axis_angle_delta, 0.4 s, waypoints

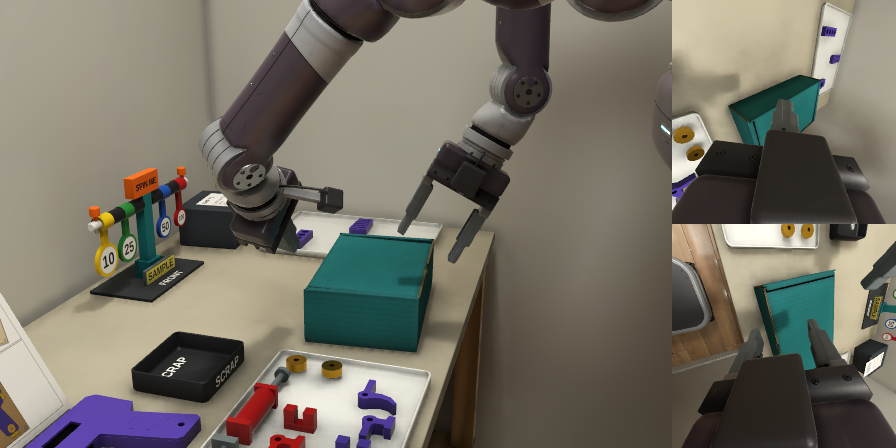R 404 -51 957, 44 17 -88, 88 8 46, 65. L 587 2 952, 4 -72 -69, -16 -69 71, 0. Base. Camera 249 855 1276, 29 -91 -31, -95 -30 0

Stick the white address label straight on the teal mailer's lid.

right position: 0.4 -0.3 -0.2; rotation: 0.67 0.75 -0.01 0.3
left position: 0.4 -0.3 -0.2; rotation: 0.65 0.76 0.02 0.3; gripper: 0.3
base: 2.2 -2.3 5.1
